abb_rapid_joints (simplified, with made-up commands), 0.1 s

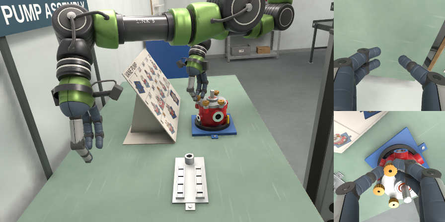R joints -40 2 93 21 -60 146, 410 98 978, 0 0 -100, -36 -93 0, 15, tips 0 -17 144, 12 14 146, -12 15 146. L joints 31 32 62 -39 -84 -105, 560 586 1053, 0 0 -100, -27 96 0, 30, tips 0 24 145, 12 -23 147, -12 -23 146. Torso joints 842. Base. Camera 279 959 1319, 26 -87 -41, -97 -24 -9
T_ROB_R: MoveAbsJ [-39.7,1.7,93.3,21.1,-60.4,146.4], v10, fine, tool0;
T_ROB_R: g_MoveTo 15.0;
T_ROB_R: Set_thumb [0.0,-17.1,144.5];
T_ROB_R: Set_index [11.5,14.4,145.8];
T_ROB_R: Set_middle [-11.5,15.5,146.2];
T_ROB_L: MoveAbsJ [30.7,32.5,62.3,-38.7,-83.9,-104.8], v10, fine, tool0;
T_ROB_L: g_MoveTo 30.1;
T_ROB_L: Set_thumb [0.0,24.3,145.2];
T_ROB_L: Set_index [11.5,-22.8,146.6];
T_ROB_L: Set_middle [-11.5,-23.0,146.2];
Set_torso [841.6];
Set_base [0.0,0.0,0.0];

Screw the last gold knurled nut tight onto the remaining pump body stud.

T_ROB_R: MoveAbsJ [-36.7,5.2,89.3,34.8,-74.4,116.8], v600, fine, tool0;
T_ROB_R: g_MoveTo 19.0;
T_ROB_R: Set_thumb [0.0,-19.8,144.5];
T_ROB_R: Set_index [11.5,16.9,145.8];
T_ROB_R: Set_middle [-11.5,17.8,146.2];
T_ROB_L: MoveAbsJ [30.8,32.6,62.1,-38.7,-83.8,-104.8], v10, fine, tool0;
T_ROB_L: Set_thumb [0.0,24.4,145.2];
T_ROB_L: Set_index [11.5,-22.6,146.6];
T_ROB_L: Set_middle [-11.5,-23.1,146.1];
Set_base [-0.2,-0.1,0.0];
